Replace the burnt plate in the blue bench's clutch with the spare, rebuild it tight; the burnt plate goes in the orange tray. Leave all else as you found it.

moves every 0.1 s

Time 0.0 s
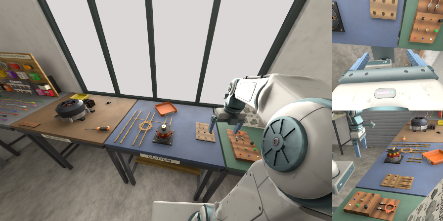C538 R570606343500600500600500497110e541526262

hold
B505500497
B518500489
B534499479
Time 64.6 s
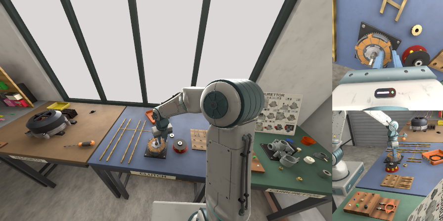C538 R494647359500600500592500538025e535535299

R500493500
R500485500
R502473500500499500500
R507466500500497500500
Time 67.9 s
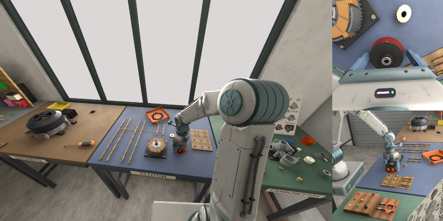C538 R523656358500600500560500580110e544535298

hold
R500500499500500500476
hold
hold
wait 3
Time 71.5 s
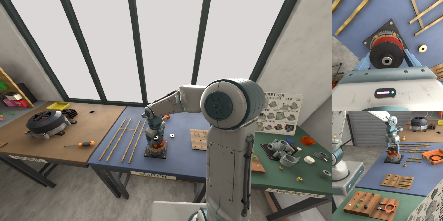C538 R486641355500600500560500580090e534535298

hold
hold
R500500499
R499502499
R498503499
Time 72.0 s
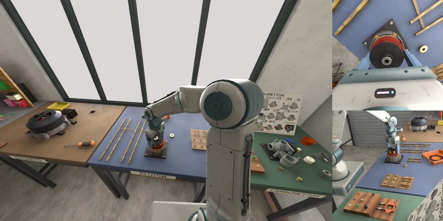C538 R485642355500600500560500580090e534535298

R499504500
R500504500
R501504500
R501505500
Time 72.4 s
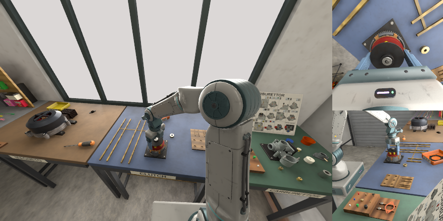C538 R485644355500600500560500580090e534536299

R500505500
R500503500
hold
hold
R500500500500500500520
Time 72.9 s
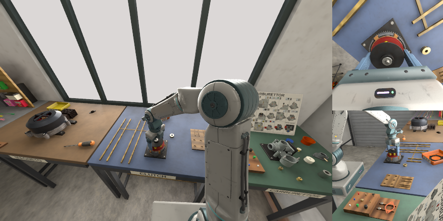C538 R485645355500600500560500580090e533536300

hold
hold
hold
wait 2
R500492500
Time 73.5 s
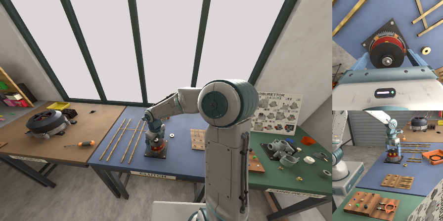C538 R485646355500600500560500580110e533536300

R501482501500499500500
R503471502500497500500
R507466506500494500500
R519475519500484500500
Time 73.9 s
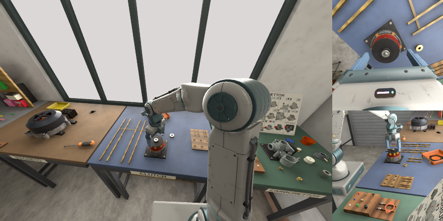C538 R487634356500600500556500583110e535533295

R532489531500472500500
R541498540499464500500
R543501542500461500500
R537511536500464500500
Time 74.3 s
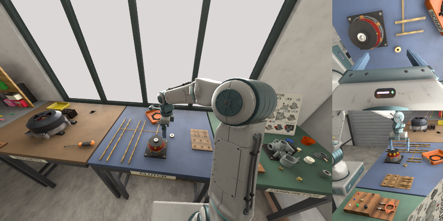C538 R501631370500600500518500598110e543537302

R528523527500470500500
R514535514500477500500
R504541505501484500500
R500535500501490500500
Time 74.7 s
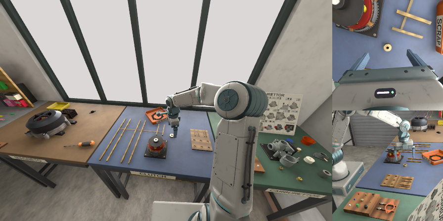C538 R511643379500600499476500597110e549543312

R500523499500494500500
R500511499
hold
hold
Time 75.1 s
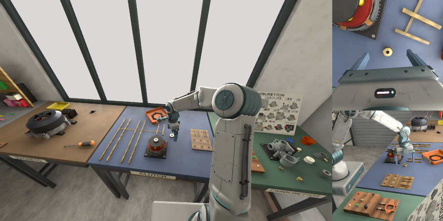C538 R511652379500600500469500595110e549545315

hold
hold
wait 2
R501505501500499500460
R501509501500499500460e503504506
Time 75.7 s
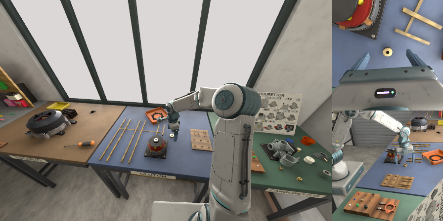C538 R511653379500600500468500595092e549546316

R501511500500500500460e503505506
R500510500501500500470e501504505
R500506500
R500502500
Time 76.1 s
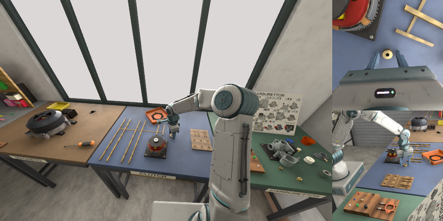C538 R511657379500600500468500595047e550547318

hold
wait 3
R500500500500500500470
hold
hold
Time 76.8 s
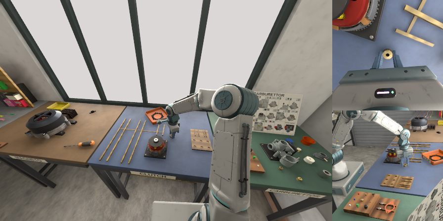C538 R511657379500600500468499595027e550547318

hold
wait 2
R500492500500497500500
R500482500500493500500
R501468500500487499500
